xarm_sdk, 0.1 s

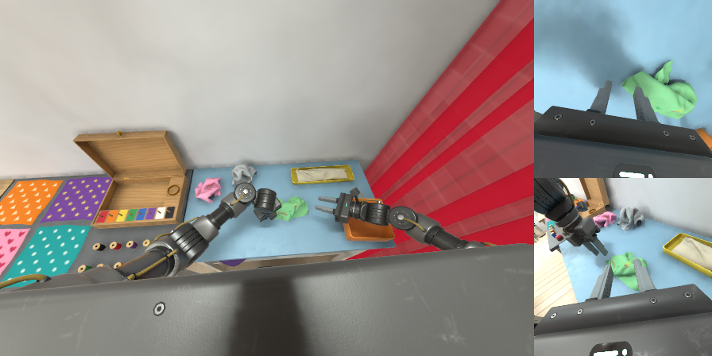R 418 -254 154, 46 79 -40, 85 -52 -7, 37. L 426 -45 56, 14 -10 -99, 48 -86 15, 39. Base. Head -5 57. Camera 120 -7 838, 54 -5 -84, -9 -100 0
right.set_servo_cartesian([418.1, -254.1, 153.6, -170.6, -66.2, 49.6])
right.set_gripper_position(284)
left.set_servo_cartesian([425.7, -44.7, 56.3, 171.1, -4.2, 29.7])
left.set_gripper_position(302)
base.move(0.0, 0.0, 0.0)
head.move(-4.9, 57.0)

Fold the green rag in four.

right.set_servo_cartesian([414.5, -252.2, 161.0, -178.3, -69.1, 59.2])
left.set_servo_cartesian([426.4, -49.0, 55.1, 171.1, -4.2, 31.2])
head.move(-4.8, 57.0)
